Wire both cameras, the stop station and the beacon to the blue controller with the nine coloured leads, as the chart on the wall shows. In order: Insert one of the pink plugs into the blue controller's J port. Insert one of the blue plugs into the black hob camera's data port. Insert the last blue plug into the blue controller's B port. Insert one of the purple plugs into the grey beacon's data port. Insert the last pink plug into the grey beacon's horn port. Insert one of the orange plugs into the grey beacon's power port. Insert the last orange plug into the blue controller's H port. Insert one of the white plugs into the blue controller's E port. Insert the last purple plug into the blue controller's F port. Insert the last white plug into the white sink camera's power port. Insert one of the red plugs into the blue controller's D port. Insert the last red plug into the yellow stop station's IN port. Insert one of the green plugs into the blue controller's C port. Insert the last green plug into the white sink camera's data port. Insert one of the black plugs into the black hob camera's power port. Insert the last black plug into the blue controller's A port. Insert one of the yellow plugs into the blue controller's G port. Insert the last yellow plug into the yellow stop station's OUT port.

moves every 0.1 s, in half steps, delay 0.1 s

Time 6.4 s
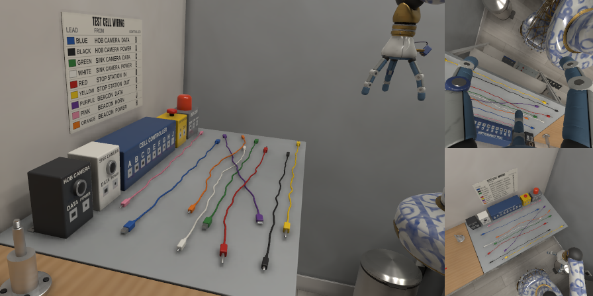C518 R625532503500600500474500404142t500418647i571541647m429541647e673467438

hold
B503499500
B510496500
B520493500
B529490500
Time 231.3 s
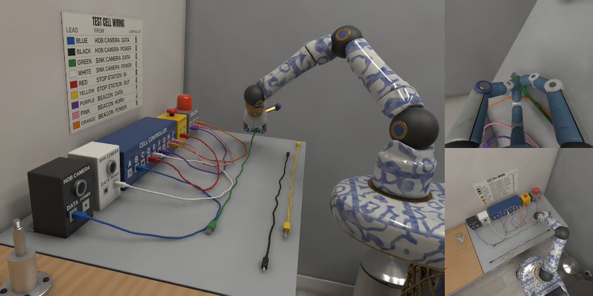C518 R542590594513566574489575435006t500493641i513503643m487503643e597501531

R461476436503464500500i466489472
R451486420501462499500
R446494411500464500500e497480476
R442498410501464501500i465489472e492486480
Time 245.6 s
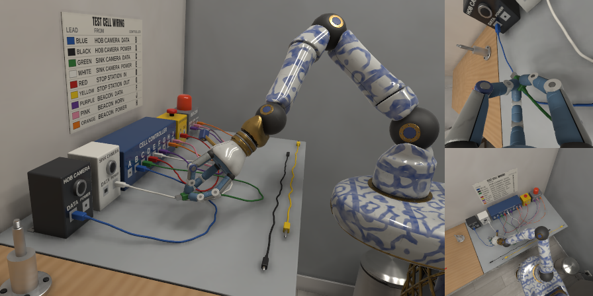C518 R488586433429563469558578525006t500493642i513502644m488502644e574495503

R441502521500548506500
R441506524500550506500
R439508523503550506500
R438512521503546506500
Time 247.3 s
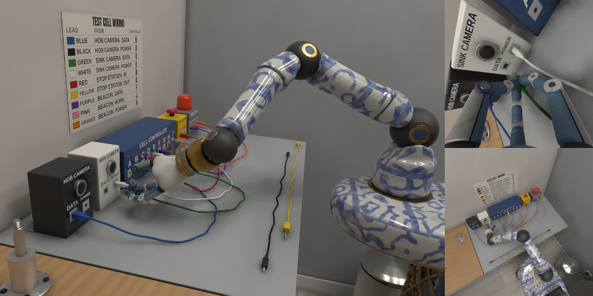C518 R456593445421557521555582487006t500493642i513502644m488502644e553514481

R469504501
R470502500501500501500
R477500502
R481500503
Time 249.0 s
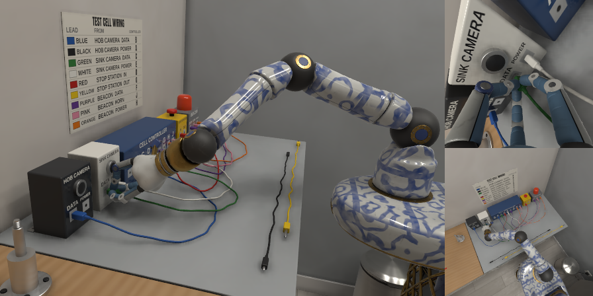C518 R444594447420556522555583487006t500494641i513502644m488503644e550521478

R486502505500500503500t500517488m533485472
R486504505
R483504505
hold
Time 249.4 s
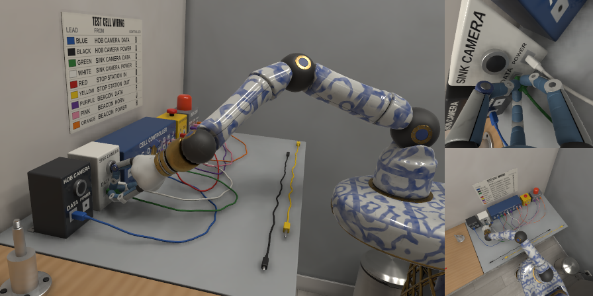C518 R443594447420556522554583487005t500494641i513503644m488503644e550521478

R490502504
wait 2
R496502501
R503500500t500514491i473488481m526488481
R504500499t500505497i490496495m510496495
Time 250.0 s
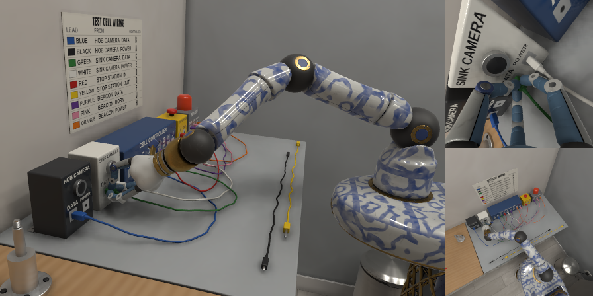C518 R443594447420556522554583487005t500494641i513503644m488503644e550522478

Rt500500499i500501500m500501500
Rt500499499i501501500m499501500
Rt500499500i501501500
Rm500501499
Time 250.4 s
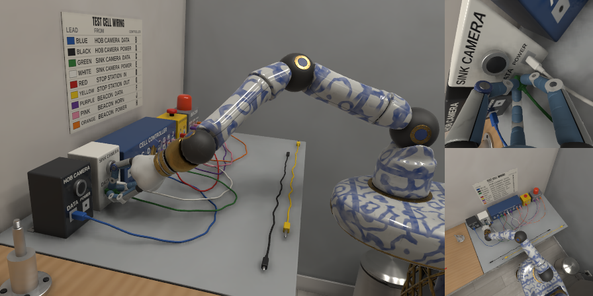C518 R443594447420555522554583487010t500492641i515503645m486504645e550521478

hold
R504494499t500500499i499501499
R509488498t500499499i500502499m499501500
R519482497t500491502i504506500m495505501
R527478494t500488504i506508501m494506502
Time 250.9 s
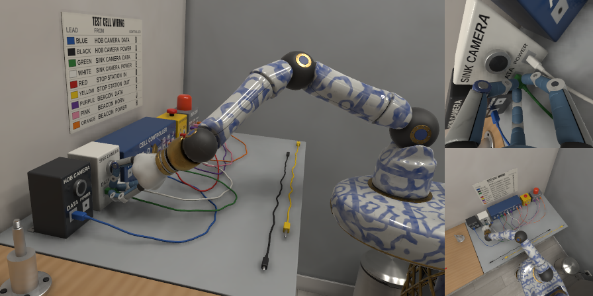C518 R445592446420555522554583487014t500489642i516506644m484505644e551519478

R531476493t500488504i505507502m495506502
R530478494t500492503i503504502
R519486497
Rm499501500
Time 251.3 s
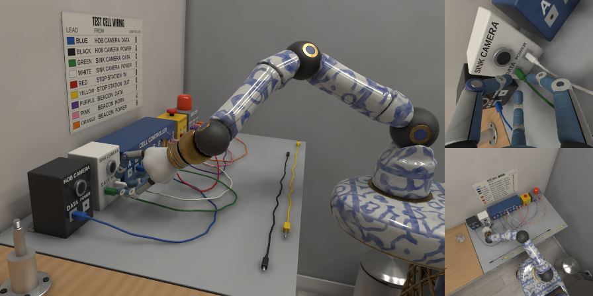C518 R451588445419555522554583487032t500477646i522512646m480511646e554513479

hold
Rt500499500
R504496499t500496500i502501500m497502500
R519490491500490497500t500496500i503502500m497503500
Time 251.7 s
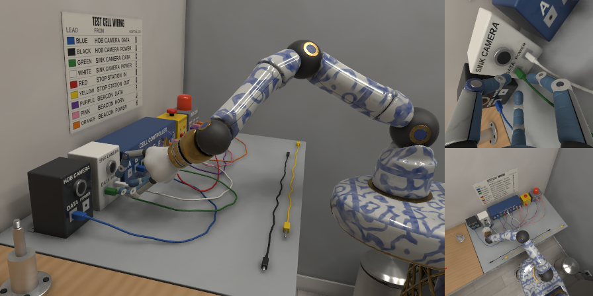C518 R451588445420555522554583487033t500476646i522512647m479511646e554513479

R539484483500476497500
R561482475499464496500e535454547
R577488465499454496500
R588496460499448496500
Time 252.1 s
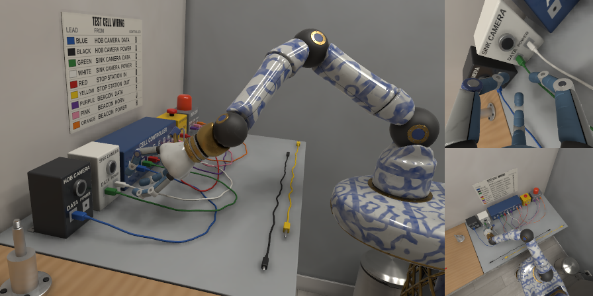C518 R463584439418557502557582501040t500473646i524514647m476514646e561504488

R596500454499444493500
R598504454499442493500
R597506452500442494500
R597506452500442494500
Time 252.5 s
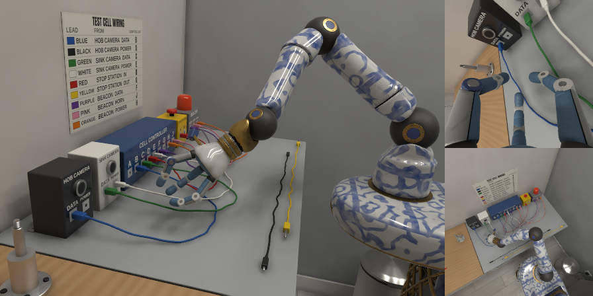C518 R484585428426560470555580525040t500472646i525514647m476514646e569498498

R596504451502440493500
R596506451502440493500
R596508451500440494500
R596508451502440496500
